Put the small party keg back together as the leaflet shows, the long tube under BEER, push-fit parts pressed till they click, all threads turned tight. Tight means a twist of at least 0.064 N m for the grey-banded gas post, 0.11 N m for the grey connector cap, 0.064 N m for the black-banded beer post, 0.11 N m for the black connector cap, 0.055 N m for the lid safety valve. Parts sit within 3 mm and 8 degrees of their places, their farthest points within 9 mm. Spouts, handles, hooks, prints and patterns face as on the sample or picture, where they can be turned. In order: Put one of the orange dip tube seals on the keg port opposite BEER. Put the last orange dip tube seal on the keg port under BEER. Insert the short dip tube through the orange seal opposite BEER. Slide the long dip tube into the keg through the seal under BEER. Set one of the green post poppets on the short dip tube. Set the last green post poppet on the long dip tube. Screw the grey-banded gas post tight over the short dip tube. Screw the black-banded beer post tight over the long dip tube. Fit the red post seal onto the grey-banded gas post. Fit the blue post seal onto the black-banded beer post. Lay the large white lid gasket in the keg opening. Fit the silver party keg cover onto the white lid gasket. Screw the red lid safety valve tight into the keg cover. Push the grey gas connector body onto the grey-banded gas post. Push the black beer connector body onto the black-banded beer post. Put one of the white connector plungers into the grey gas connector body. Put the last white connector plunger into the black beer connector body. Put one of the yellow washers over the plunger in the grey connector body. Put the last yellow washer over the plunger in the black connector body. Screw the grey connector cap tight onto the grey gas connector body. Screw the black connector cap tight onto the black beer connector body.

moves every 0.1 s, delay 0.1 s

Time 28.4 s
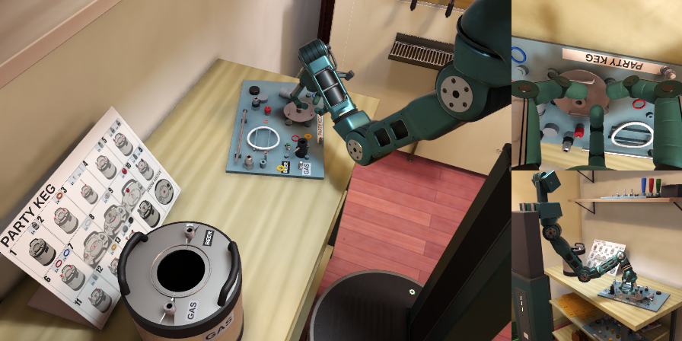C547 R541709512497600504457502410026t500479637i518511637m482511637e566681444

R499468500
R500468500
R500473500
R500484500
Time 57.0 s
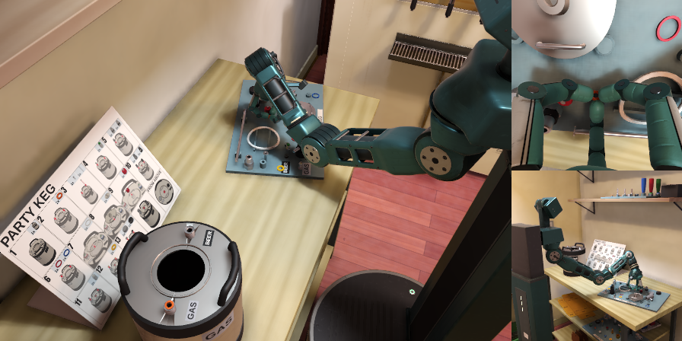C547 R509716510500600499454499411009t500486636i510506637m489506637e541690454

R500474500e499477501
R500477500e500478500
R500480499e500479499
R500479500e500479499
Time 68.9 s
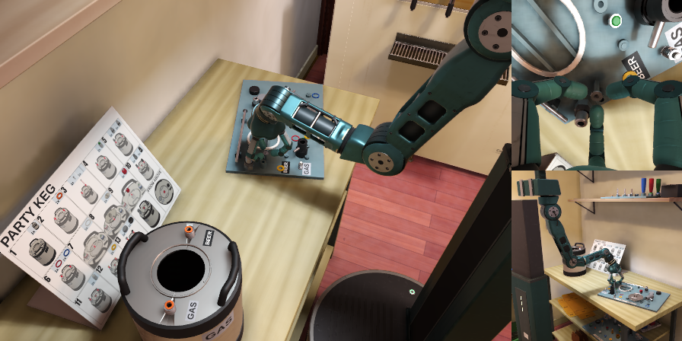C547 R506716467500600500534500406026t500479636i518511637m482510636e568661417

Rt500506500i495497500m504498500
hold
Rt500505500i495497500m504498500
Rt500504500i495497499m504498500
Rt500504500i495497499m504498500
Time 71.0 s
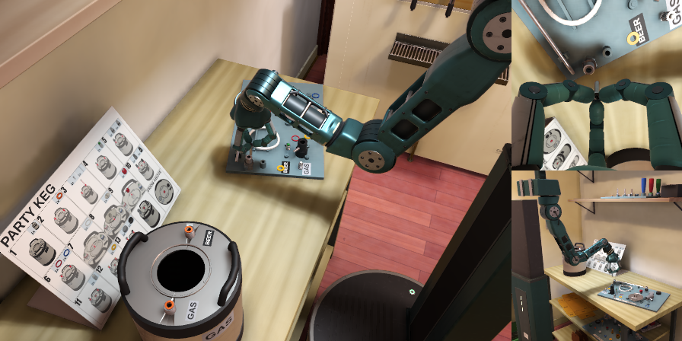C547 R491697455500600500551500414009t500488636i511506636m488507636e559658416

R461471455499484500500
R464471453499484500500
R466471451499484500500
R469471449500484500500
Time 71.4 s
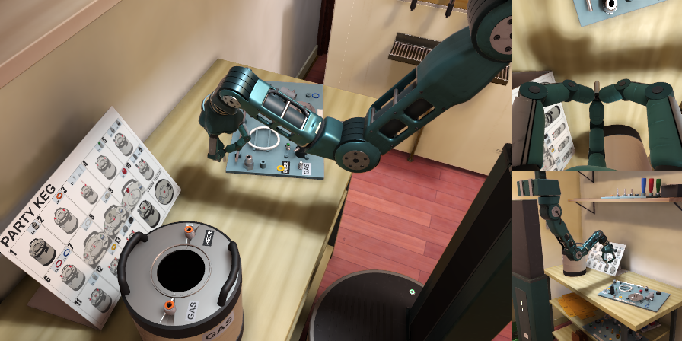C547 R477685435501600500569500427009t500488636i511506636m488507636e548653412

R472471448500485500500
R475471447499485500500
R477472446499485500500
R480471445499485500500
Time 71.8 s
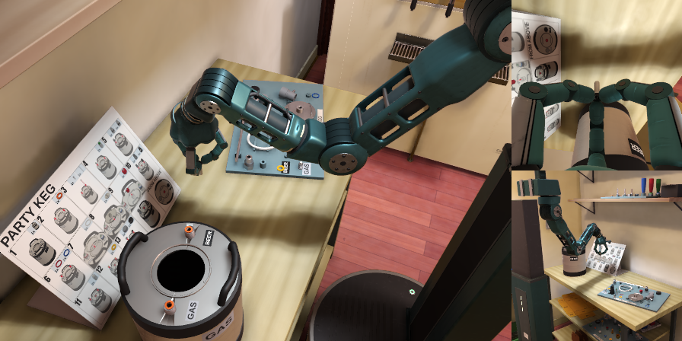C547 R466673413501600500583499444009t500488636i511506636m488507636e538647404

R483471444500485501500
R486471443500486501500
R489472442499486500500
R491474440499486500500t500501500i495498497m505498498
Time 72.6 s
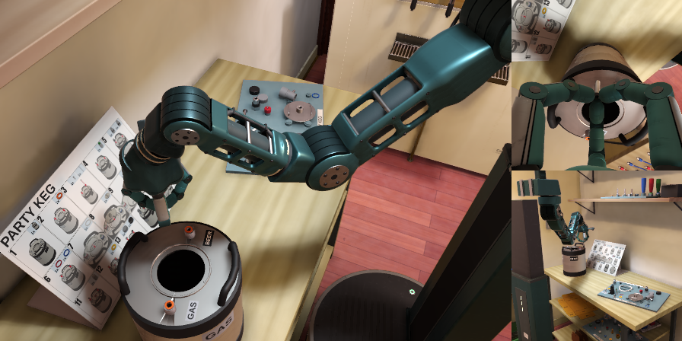C547 R459654364501600501598499483009t500488636i511506636m488507637e528632380

R507493435499485500500
R509494440499486500500
R510495446499488501500m505498496
R509500459499491501500i495498496m505498496
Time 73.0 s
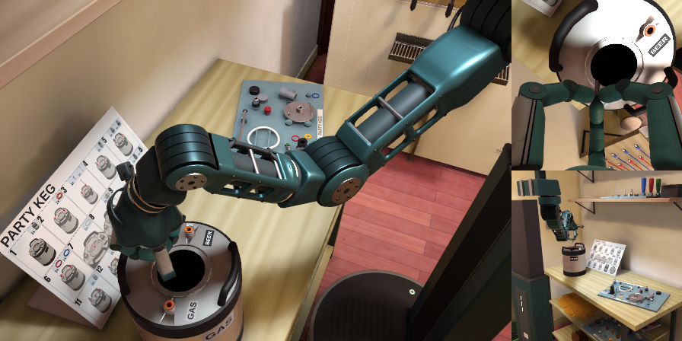C547 R463652339501600500600499502009t500488636i511506636m488507636e530627368

R506505472500494500500i495498497m505498497
R503506487500497500500i495498497m505498497
Ri495498497m505498497
R500501501499500500500i495498497m505498497
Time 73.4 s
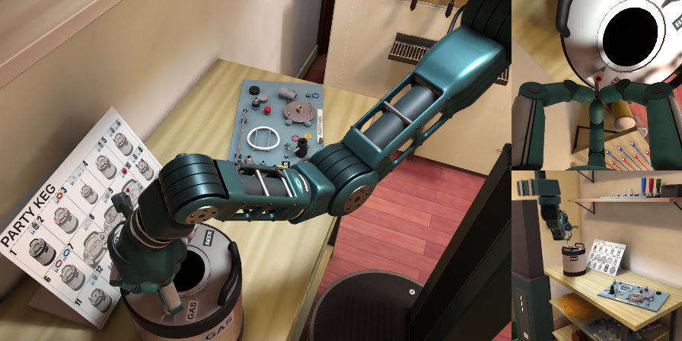C547 R465653332500600500600500508009t500488636i511506636m488507636e531627365

R500500501i495498497m505498497
Ri495498497m505498497
Ri495498497m505498497
Rt500501500i495498497m505498497
R501503500i495498497m505498497
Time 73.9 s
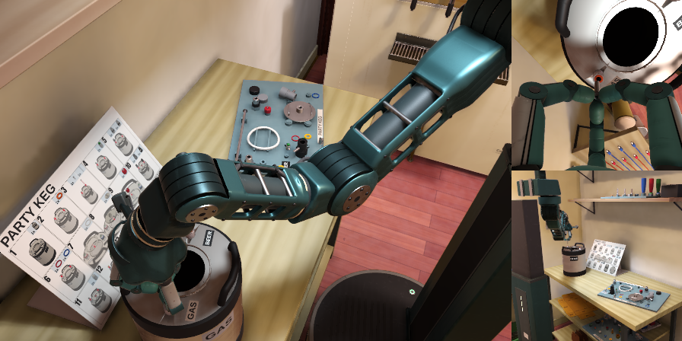C547 R465653332500600500600500508009t500488636i511506636m488507636e531627365

R503509500499500501500i495498497m505498497
R504513500498500501500i495498496m505498496
R502513500i495498496m505498496
R500508500i495498496m505498496
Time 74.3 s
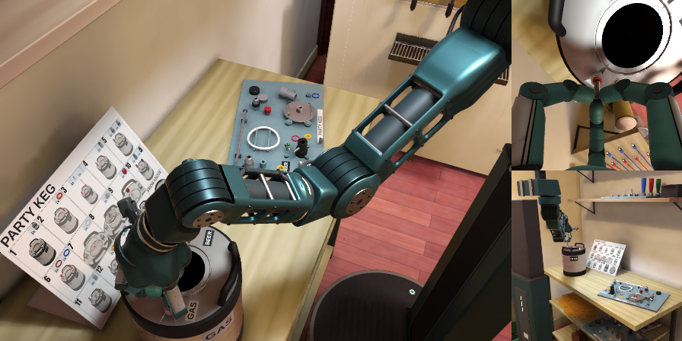C547 R466658332499600498600501508009t500488636i511506636m488507636e533630366

Ri495498497m505498497
Ri495498497m505498497
Ri495498497m505498497
Ri495498497m505498497
R500503500i494498497m506498497
R500506500i494498497m506498497
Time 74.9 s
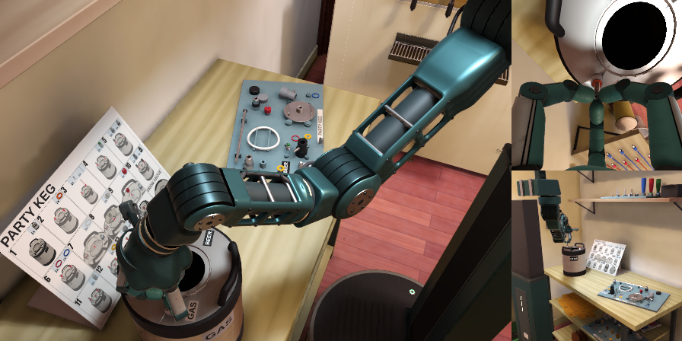C547 R466658332500600498600501508009t500488636i511506636m488507636e533630366

R500509500i494498497m506498497
R500510500i494498496m506498496
R500510500i494498496m506498496
R500510500i494498496m506498496
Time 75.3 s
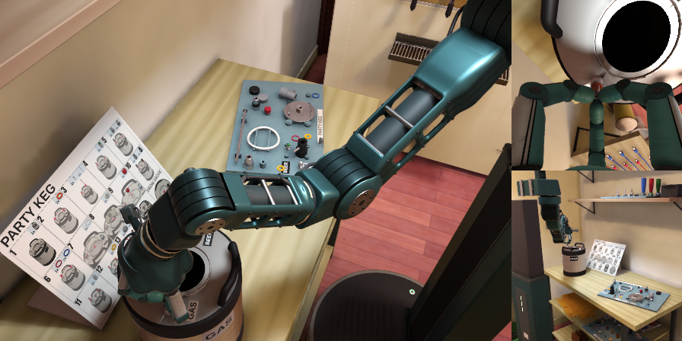C547 R466662332500600498600501508009t500488636i511506636m488507636e534632367

R500510500i494498496m506498496
R500510500i494498496m506498496
R500508500i494498496m506498496
Ri494498496m506498496
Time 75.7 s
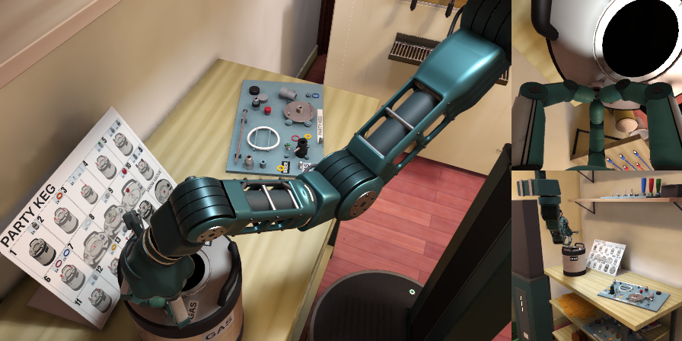C547 R466665332500600498600501508009t500488636i511506636m488507636e535633367

Ri494498496m506498497
Ri494498496m506498496
Ri494498496m506498496
Ri497499498m503499498
Rt500500499i499500500m501500500
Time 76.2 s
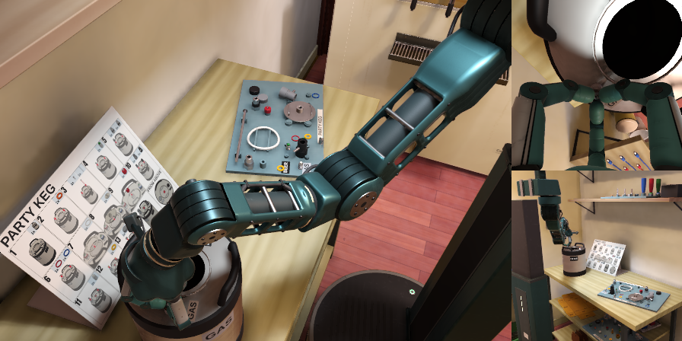C547 R466666332500600498600501508009t500488636i511506636m488507636e535633367

Rt500499500i501500500m499500500
Rt500498500i502501500m498501500
Rt500497500i503501500m497501500
Rt500496500i503502500m497502500
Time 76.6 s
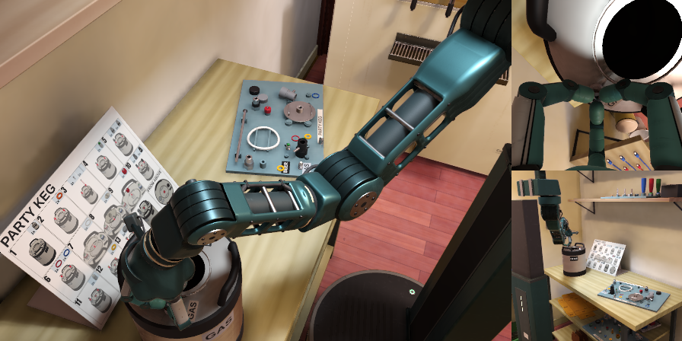C547 R466666332500600498600501508011t500487636i512507636m487507636e535633367

Ri503502500m497502500
Rt500497500m499501500
Ri502501500
hold
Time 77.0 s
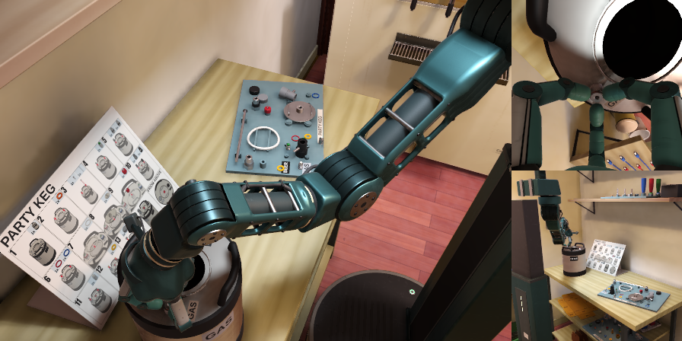C547 R466666332500600498600501508020t500482636i516509636m484509636e535633367

hold
R500499500
R500498500
R500495500
R500494500
R500494500
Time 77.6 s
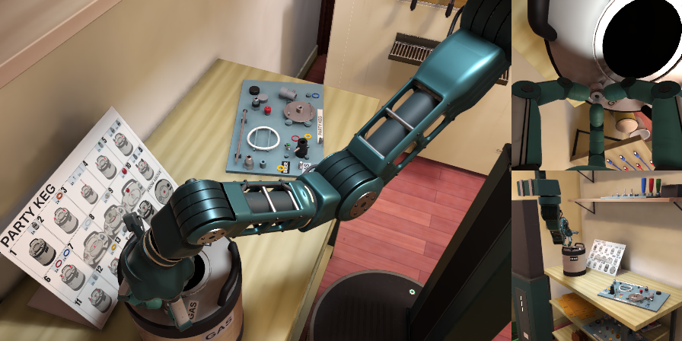C547 R466665332500600498600501508020t500482636i516509636m484509636e535633367

R500496500
hold
hold
hold
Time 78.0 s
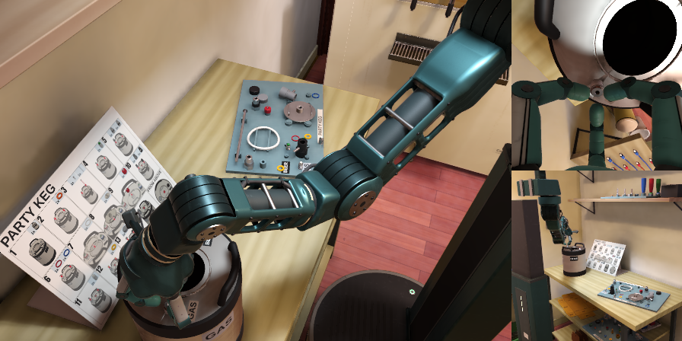C547 R466663332500600498600501508020t500482636i516509636m484509636e535632367

hold
hold
R500500501
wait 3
R501500500t500505500i496498500m504498500
hold
Ri496498500m504498500
Rt500504501i496498500m504498500
Ri496498500m504498500
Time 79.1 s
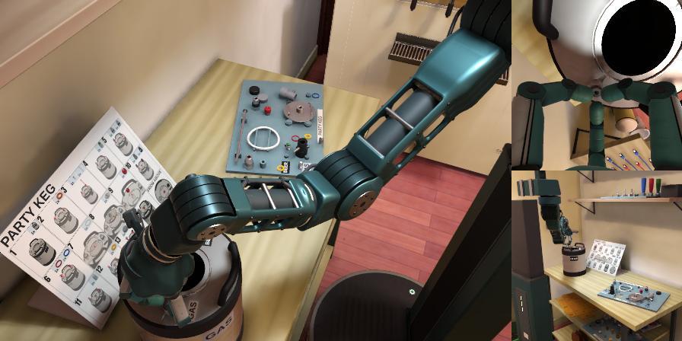C547 R466664332500600498600501508011t500487636i512507636m488507636e535632367

Rt500504500i496498500m504498500
Rt500505500i496498500m504498500
Rt500505500i496498500m504498500
Rt500504500i496498500m504498500
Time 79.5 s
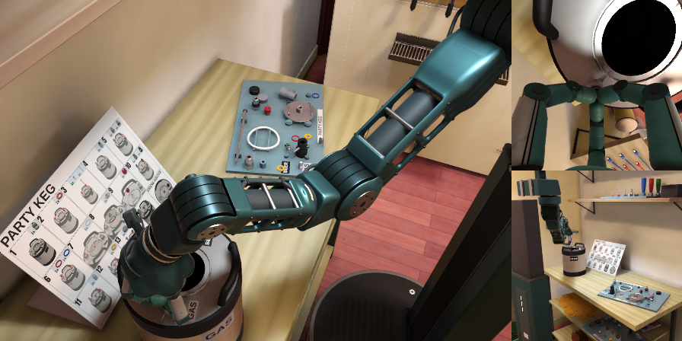C547 R466664332500600498600501508001t500492637i508504637m492504637e535632367

Rt500502498i496498498m504498498
Rt500503497i496498497m505497496
Rt500504497m505497496
Ri496498497
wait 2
R500504500
R500508500
R500510500
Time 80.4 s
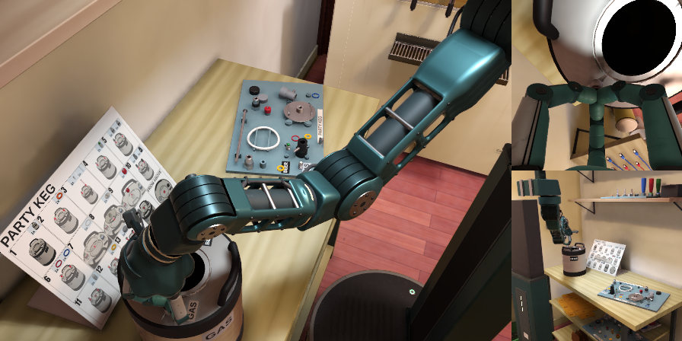C547 R466664332500600498600501508000t500492637i507504637m493504638e535633367

R500510500
R501513501t500510493i487493490m514492489
R501517501t500517486i479488480m522487479
R500520501t500520484i476486475m525486474
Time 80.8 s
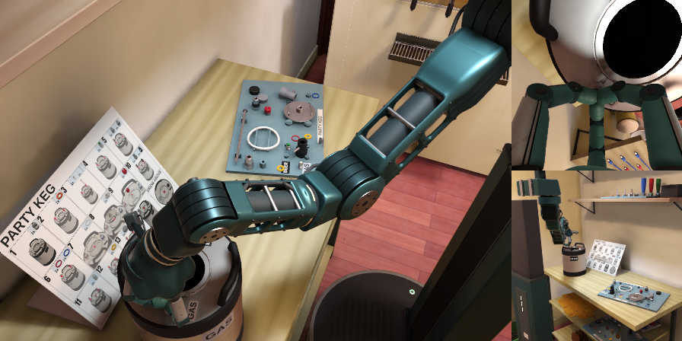C547 R466665332498600497600502508000t500494636i506504635m494504636e535633368

R500523501t500519484
hold
R500523501
hold
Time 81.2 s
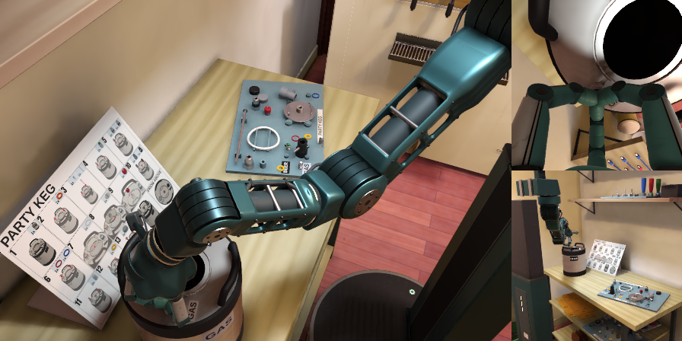C547 R466666332497600496600503508000t500494635i506504635m494504635e535633368

hold
R500514501t500515487i479488479m521488479
R500505501t500503495i492495491m508495491
R497494504502501498500t500487501i508505500m491505500
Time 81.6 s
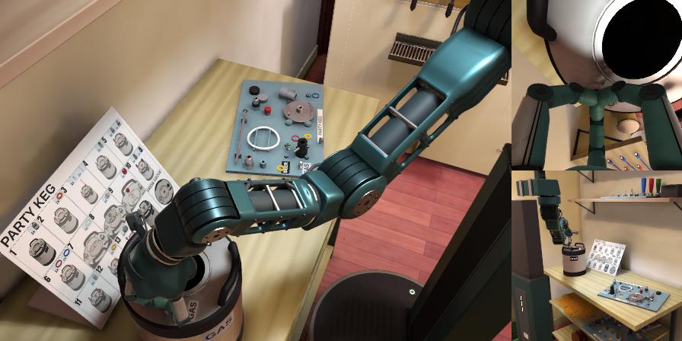C547 R466666332499600497600502508000t500494635i506504635m494503635e535633368

R494483511501502499500t500482503i515509502m485509502
R488475526500505500500t500484503
R484477542500508500500t500492501
R480484554500511500500
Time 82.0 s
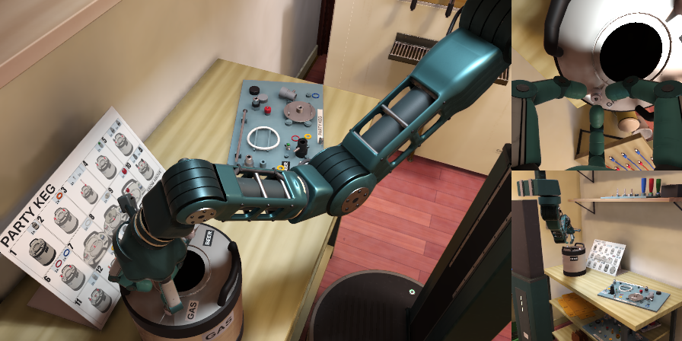C547 R461658341499600498600501501030t500476637i520512636m480512637e531631371

R478490560500512500500
R479496562501512500500
R482500563501513500500
R487506563501513500500
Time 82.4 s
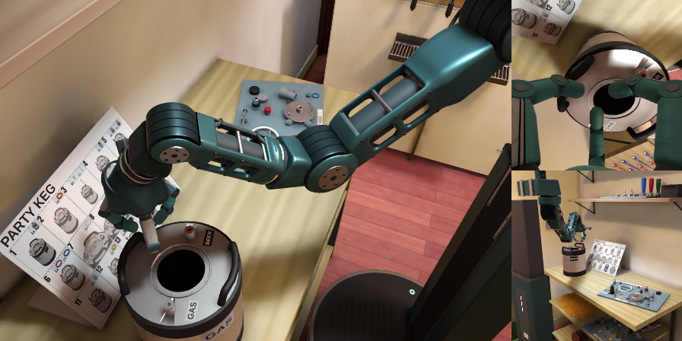C547 R453656366499600499599501484033t500475637i521512637m479512637e526630382

R490512563500512500500
R493517562500512500500
R494521562501512500500
R497523561501512500500
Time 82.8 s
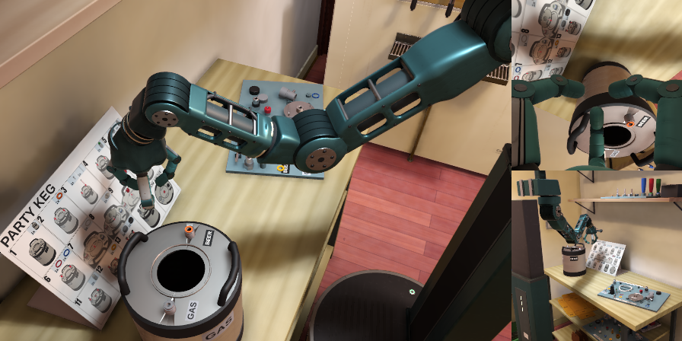C547 R449662392499600499594500467033t500475637i521512637m479512637e525633395

R499522561501512500500
R503522562500512500500
R506522562500511500500
R509522561501511500500
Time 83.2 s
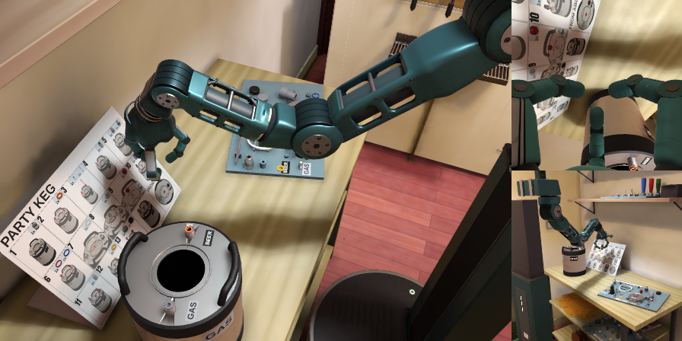C547 R449671417499600499588500452033t500475637i521512637m479512637e527636406

R511523560501512500500
R513522559501512500500
R516522559500512500500
R519522558500512500500
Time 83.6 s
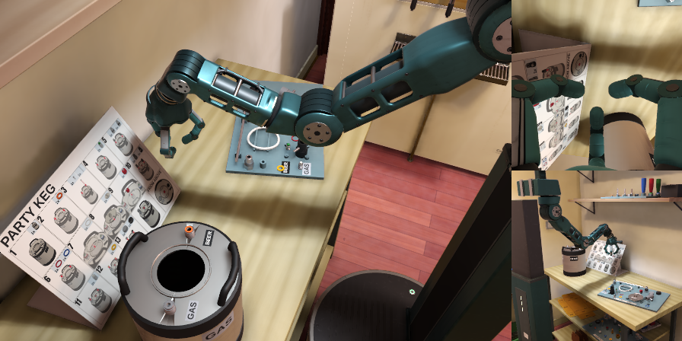C547 R454680442500600499578500438033t500475637i521512637m479512637e531638417

R522522558501512500500
R524522557501512500500
R526522556501512500500
R529522554501512500500
